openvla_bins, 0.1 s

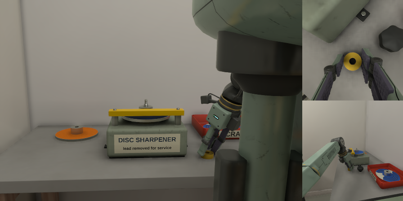R 167 140 785, -29 84 46, 73 -12 68, 36. Camera 304, 0 -98 -18

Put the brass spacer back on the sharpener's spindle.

128 120 126 128 128 128 53
